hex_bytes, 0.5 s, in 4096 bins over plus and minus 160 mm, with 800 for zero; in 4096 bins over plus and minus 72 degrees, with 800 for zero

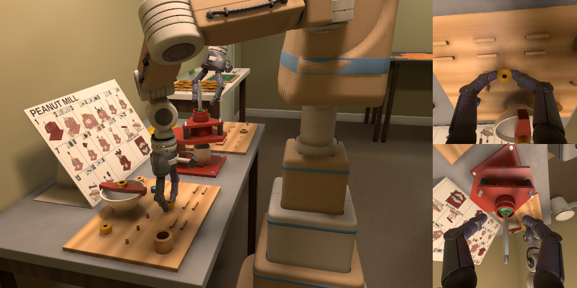R -44 250 1015, -29 91 -31, 71 -2 -71, 65, tips 0 -41 146, 0 40 146. L -130 443 720, 0 100 0, -29 0 -96, 20, tips 0 18 145, 0 -19 146. Base. Camera 478, -1 37 93, 100 2 0

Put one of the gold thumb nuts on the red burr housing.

7FF7FF7E88008008007D280080080080080080080180668B800800800F4B800800800800800800800800800
